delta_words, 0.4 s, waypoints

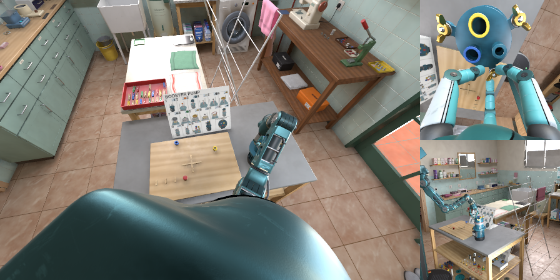R 252 653 412, 0 100 0, -6 0 -100, 24, tips 0 -20 153, 18 10 153, -18 10 154. Base. Head 34 57. Camera 934, 0 84 54, 100 0 0

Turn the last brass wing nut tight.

R right 9 up 24 away 1 ccw 6 close 5t500499500i500499499m501499499 B500500500 E499500
